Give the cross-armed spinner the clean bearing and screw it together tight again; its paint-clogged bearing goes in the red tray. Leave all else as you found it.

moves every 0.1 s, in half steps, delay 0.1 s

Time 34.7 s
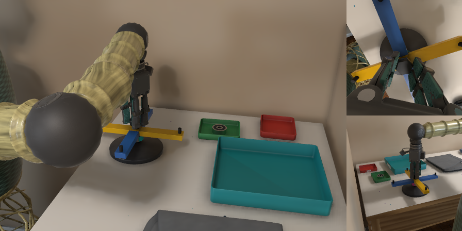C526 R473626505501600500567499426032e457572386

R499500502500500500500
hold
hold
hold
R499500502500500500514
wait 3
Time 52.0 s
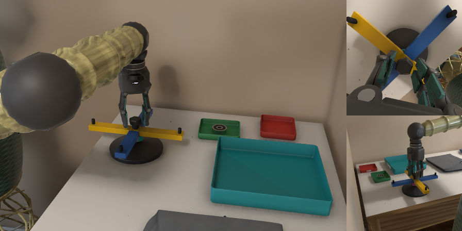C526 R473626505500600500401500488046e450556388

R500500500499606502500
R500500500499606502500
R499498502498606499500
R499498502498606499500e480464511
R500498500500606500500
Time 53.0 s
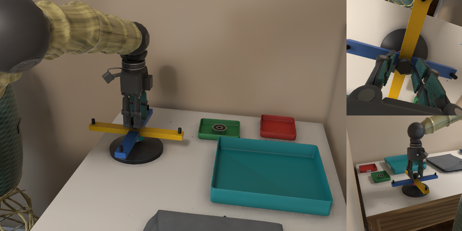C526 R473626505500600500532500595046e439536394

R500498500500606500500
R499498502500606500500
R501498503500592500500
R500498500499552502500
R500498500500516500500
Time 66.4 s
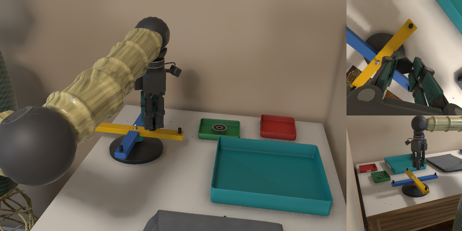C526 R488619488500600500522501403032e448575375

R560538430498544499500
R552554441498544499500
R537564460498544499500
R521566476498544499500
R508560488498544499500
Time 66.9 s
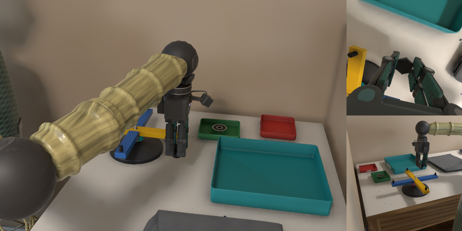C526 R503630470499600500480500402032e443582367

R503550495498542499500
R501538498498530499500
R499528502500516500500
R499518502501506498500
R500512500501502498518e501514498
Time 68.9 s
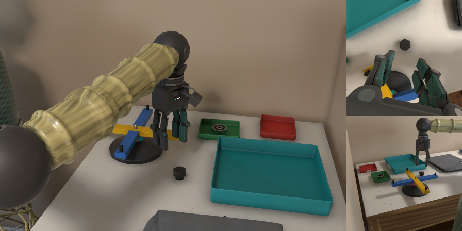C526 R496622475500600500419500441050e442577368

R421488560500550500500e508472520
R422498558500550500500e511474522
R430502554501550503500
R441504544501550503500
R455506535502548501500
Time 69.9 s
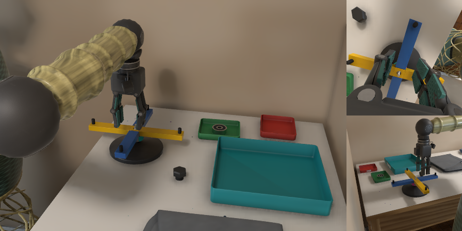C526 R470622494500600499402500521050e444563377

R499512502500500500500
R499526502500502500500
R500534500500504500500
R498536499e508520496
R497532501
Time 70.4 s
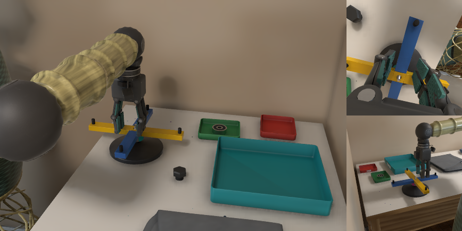C526 R470628494500600499403500523050e445564377

R499524502
R499516502
R500510500
hold
hold
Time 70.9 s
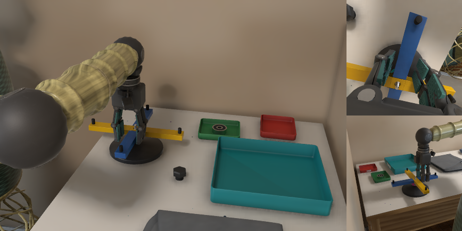C526 R470633494500600500403500523050e446567377

R499500502500500500469
hold
hold
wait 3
R497500501500500500500
hold
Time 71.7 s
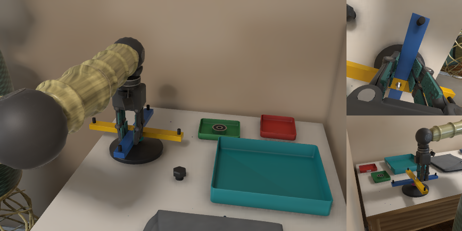C526 R470633494500600500403500523029e446567377

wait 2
R497490501
R497480501
R499464502
R497456501
R497458493501488498500
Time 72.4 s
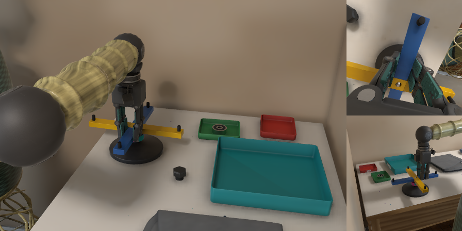C526 R470629494500600499403500523029e446565377

R497464479501476498500
R495476461502470501500
R494484445502470501500
R494490431500468500500
R492492419500468500500
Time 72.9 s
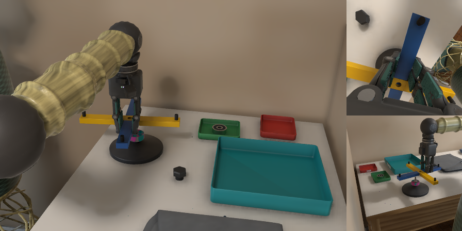C526 R469621486500600500400500502029e439568369

R491496409500468500500e438562431
R490502401500468500500e432572432
R488514400500468500500
R489524406500468500500
R492542422498468499500
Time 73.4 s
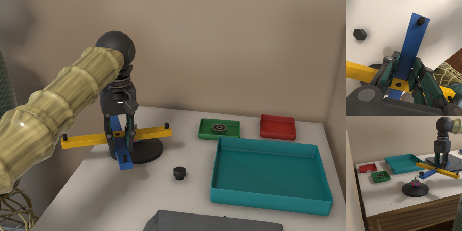C526 R466622461500600501404500472029e421585351

R495556443497468501500
R495564468499472502500
R497564486500478500500
R498556496500488500500
R499546502500496500500
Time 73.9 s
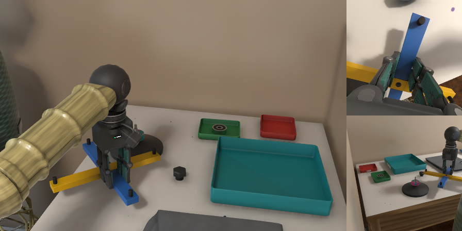C526 R465637447500600500415500447029e409599343

R499534502
R499524502
R500516500
R500512500500500500520
R499506502
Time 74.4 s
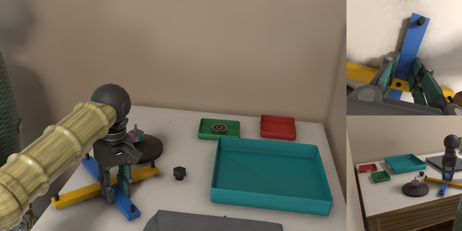C526 R465646447500600500416500446029e408602342

hold
hold
hold
hold
R499484502
R499466502500502500503
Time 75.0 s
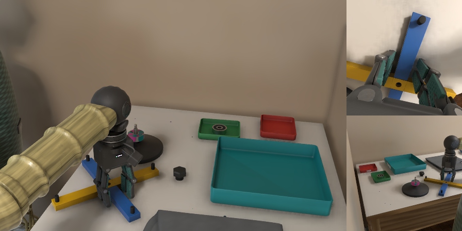C526 R465647447500600500416500446050e408602342

R499448504500508500500
R502434511500516500500
R505424528500524500500
R508424549500526500500
R508438573499526502500e566432545
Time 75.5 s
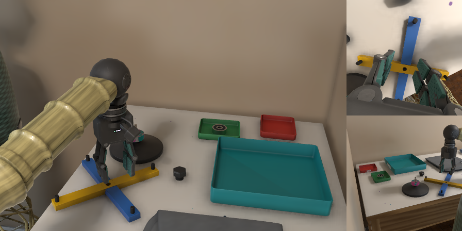C526 R466630451500600500409500458052e412596345

R510454592499528502504e578430556
R513476601500528500500
R514488604500528500503
R512496607500528500500
R512500607503526499500
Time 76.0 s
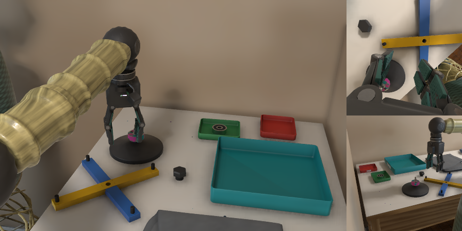C526 R469621476500600499401500483058e432576361

R512504600503526499500
R511506590501528498504
R510508577501528498500
R507508561500526500500e536480551
R505508539502528501500e524490533
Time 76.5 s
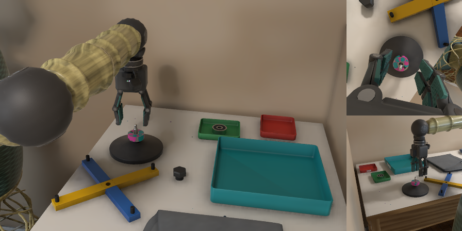C526 R472623501500600499400500508062e448561382

R504510522503526499500
R500506510501516498500
hold
hold
hold
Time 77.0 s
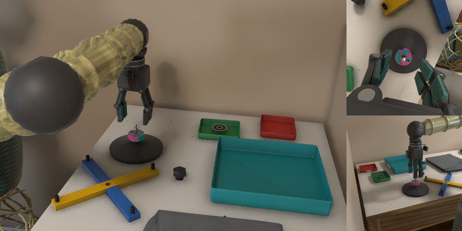C526 R473624505500600500403500524062e451559388

R500512500
R500524500
R500534500
R500540500
R500538500
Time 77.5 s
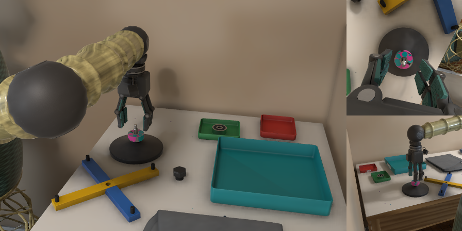C526 R473630505500600500403500523062e452560388

R500532500
R499526502
R499520502
R500514500
R500508500
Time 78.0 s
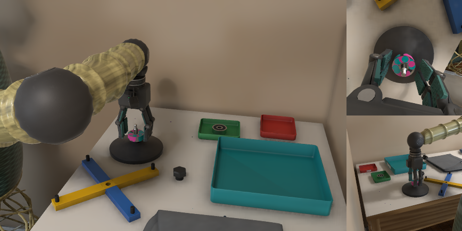C526 R473637505500600500403500523062e454563388

hold
hold
R499500502500500500467
hold
hold
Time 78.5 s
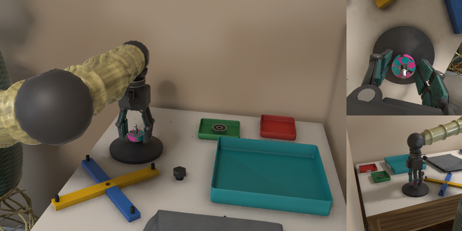C526 R473638505500600500403500523055e454564388

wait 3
R499496502
R499494502
R499488502
R499484502
R499476502
R499470502
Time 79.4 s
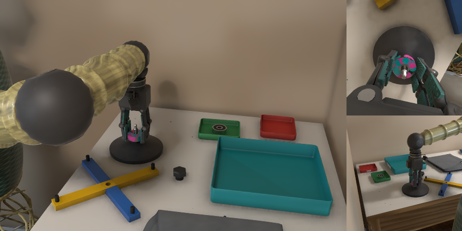C526 R473638505500600500403500523042e454564388

R499466502
R498466503
R498452503
R499452502e495496497
R497460501e497498498
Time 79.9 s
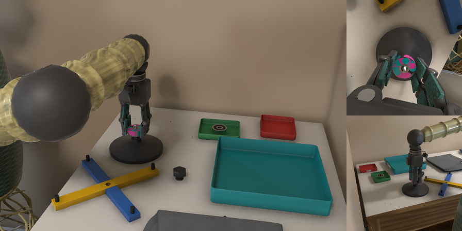C526 R473633505500600500403500523042e453561388

R499468502e496492499
R499478502e496492502
R499498502e497496501
R500498500e497496501
R500490500e497496498
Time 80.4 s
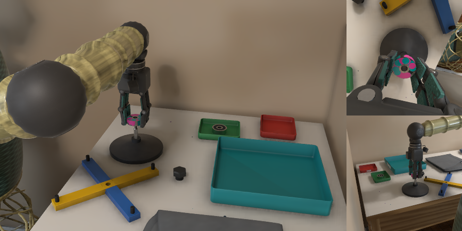C526 R473626505500600500403500523042e452560387

R500490500e497496498
hold
hold
R511494505500490500500
R528490509500482500500
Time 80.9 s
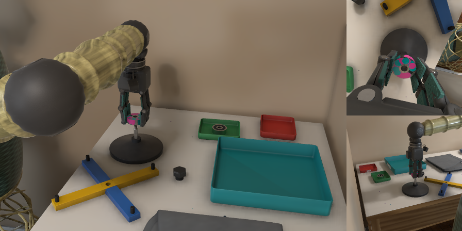C526 R473625505500600500403500523042e452559387

R548490515500480500500
R566494521500480500500
R584496526501480498500
R596498529501480498500
R601498530499480497500
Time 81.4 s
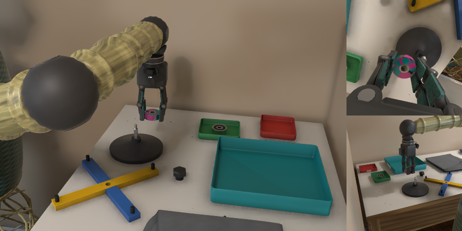C526 R488623509499600500400499505042e457560394

R601498533499480497500e540514551
R601500533499480497500
R603502529501480498500
R602500531501480498500
R601498530499480497500
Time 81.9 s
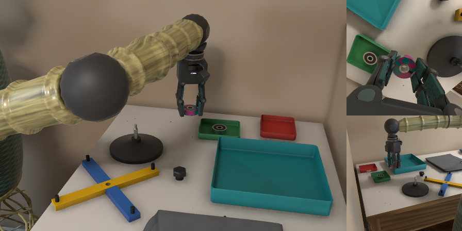C526 R516623517499600500401499486042e467563408

R602500531499480497500
R602500531499480497500
R602500531499478497500
R601498533501478496500
R600498531501480496500
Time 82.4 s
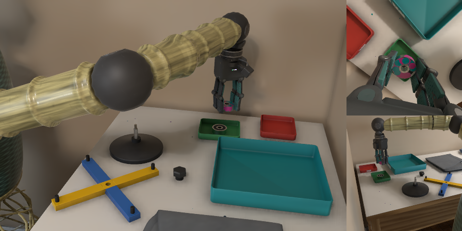C526 R544623526499600499406499467042e477567427

R601500530499480497500
R602506531499480497500
R600512531499480497500
R592524529499480497500
R580534525499480497500
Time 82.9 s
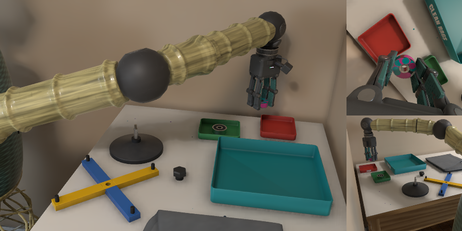C526 R571624534499600500414499449042e485574452

R558542518499480497500
R534544511501480496500
R515534503499480497500
R504522501501482498500
R501512503500488500500
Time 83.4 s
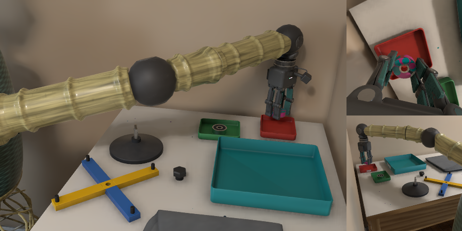C526 R585635538500600500425500434042e488584468

hold
hold
R498498499
R498500499
R499510497
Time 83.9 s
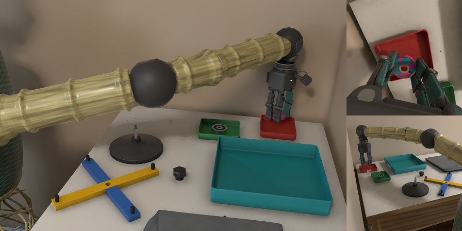C526 R585636538500600500429500430042e488585468

R501520496
R502530497
R501532498
R500528500
R498520499
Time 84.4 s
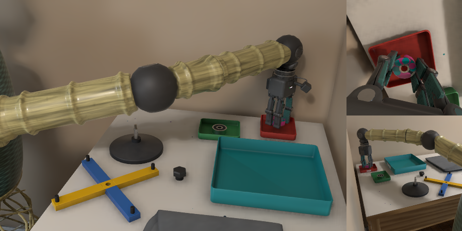C526 R585643537500600500429500430042e489588466

R498512499
R500508500500500500515
R500504500
hold
hold
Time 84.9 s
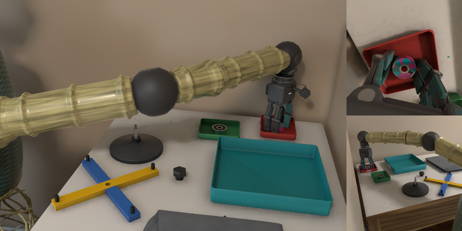C526 R585646537500600500429500430057e489590466

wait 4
R499498502
hold
hold
hold
R499486502
R499472502
R497454501501508498500
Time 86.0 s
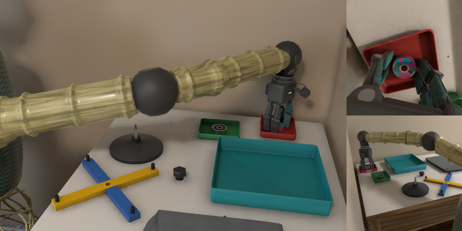C526 R585645537500600500429500430057e489589466

R491444499500518500500
R475442498500526500500
R455448498500532500503
R433460495500534500500
R419470495500534500500
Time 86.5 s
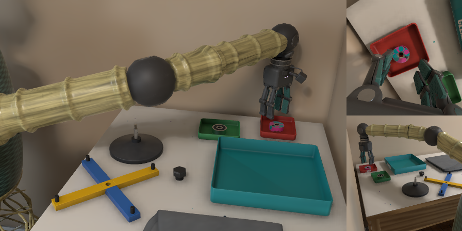C526 R580632537500600500417500444058e487581461

R409482496501534503500
R404492495501534503500
R404500495501534503500
R407506495501534503500
R413514496501534503500
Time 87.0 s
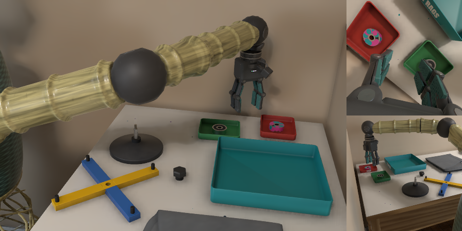C526 R556627536501600500404501474060e482571441

R425518497501534503503
R443524498501534503500
R461528497501534503500
R479526498502534501500
R491520499500532500500
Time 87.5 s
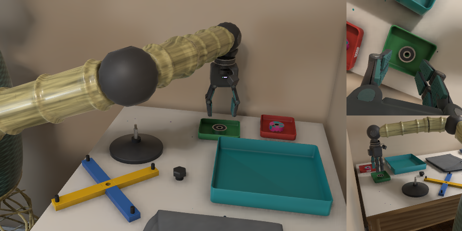C526 R538633535500600500400500506063e478567431

R496510502499518502500
hold
R502500501500500500500
hold
R499500497
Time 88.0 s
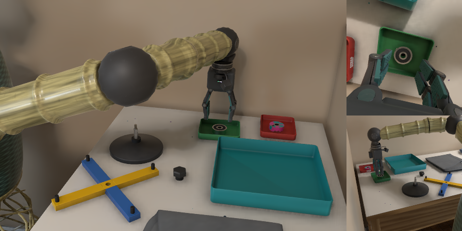C526 R537636534500600500402500521063e478567431

R501510491
R503520485
R502530487
R501534491
R499530497
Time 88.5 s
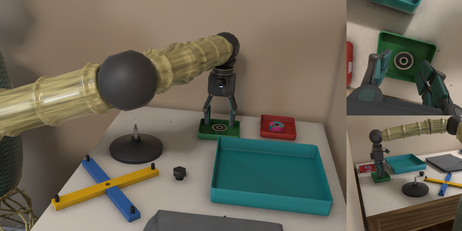C526 R537640532500600500402500520063e478569429

R498524499
R500518500
R500512500
hold
hold
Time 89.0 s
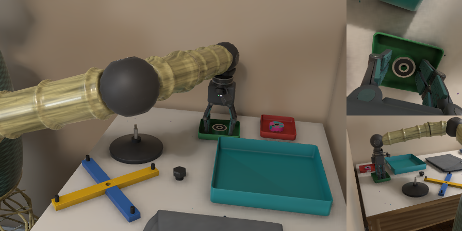C526 R537646531500600500402500520063e479572428

R500498500500500500466
R500500500
hold
hold
R499500502
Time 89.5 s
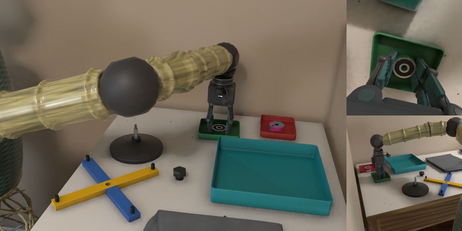C526 R537646531500600500402500520042e479572428

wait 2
R500488500
R500472500e498496499
R497450501
R494436498
R480426494500502500500
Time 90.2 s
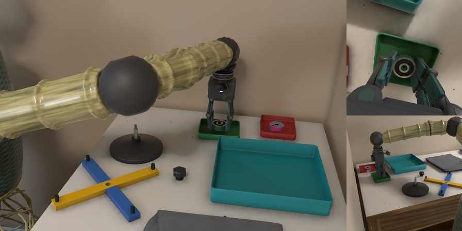C526 R537640531500600500402500520042e478570428

R465424488
R444434479
R428450470
R415468464
R409482463
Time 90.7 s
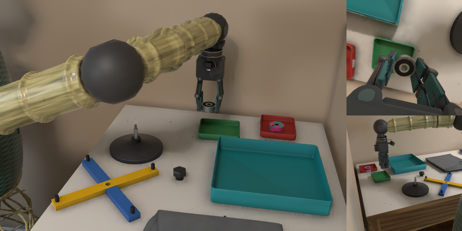C526 R525623527501600500402501521042e471561419

R409490463
R407496463501502503500e468498440
R407500463e468502440
R408500461e466500443
R409500463e467500449
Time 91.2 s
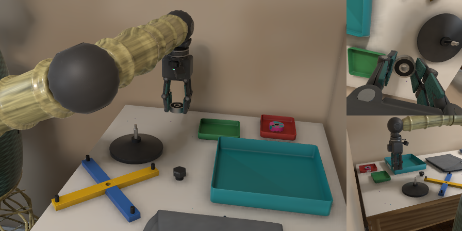C526 R501620516501600500402501522042e462558403

R410502465e468502451
R421504470
R435506475499502502500
R450508481
R461510486
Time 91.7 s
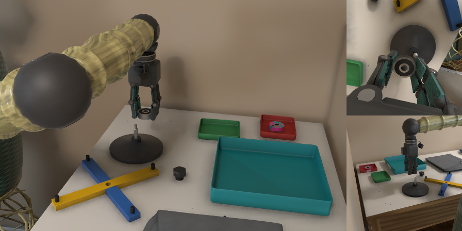C526 R479621507501600500403501523042e453558390

R477510491
R489508495
R494506498
hold
hold
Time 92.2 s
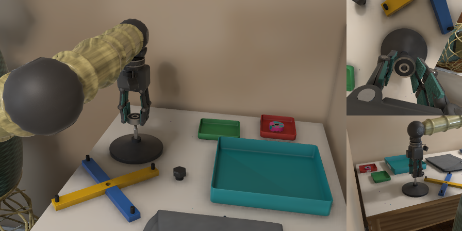C526 R473624505500600500403500523042e451559387

hold
R502504501
R502510501
R500514500
R500516500
R500518500
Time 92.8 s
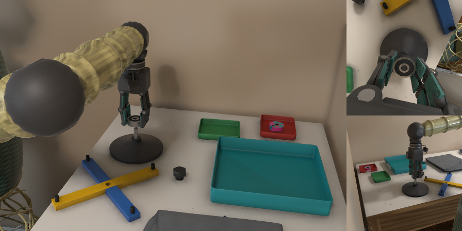C526 R473626505500600500403500523042e452560387

R500520500
R499518502
R499516502
R499520502
R500526500
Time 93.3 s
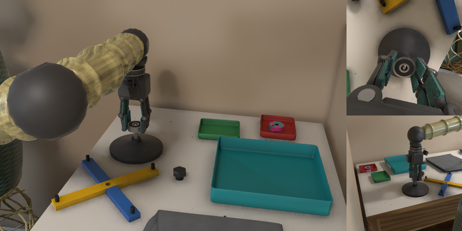C526 R473630505501600500403501523042e453561387

R500530500
R499532502e510520500
R499534502
R499534502
R499532502
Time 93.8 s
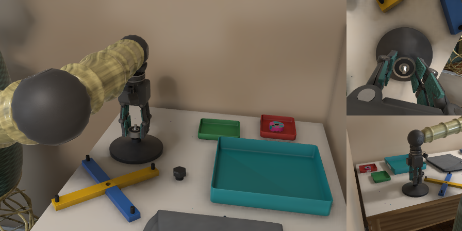C526 R473635505501600500403501523042e454564387

R499532502
R500530500
R500530500
R500530500
hold
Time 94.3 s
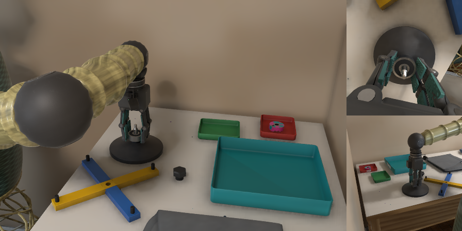C526 R473639505501600500403501522043e455565387

R498518499499502502500
hold
R498516499
R500508500
R500502500499500502515
hold
